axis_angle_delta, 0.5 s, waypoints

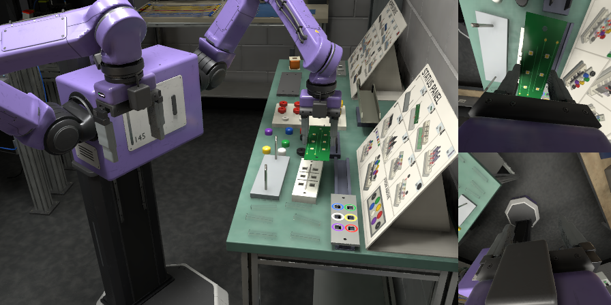R 390 -251 281, 0 0 -100, 0 -100 0, 94. L 477 224 118, 1 1 -100, 87 50 1, 57. Camera 1029 -677 672, -60 63 -49, 74 67 -4

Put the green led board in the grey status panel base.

right position: 0.0 0.0 0.0
left position: -9.2 -7.2 -1.2; rotation: -0.08 0.39 -0.92 1.8; gripper: 4.6
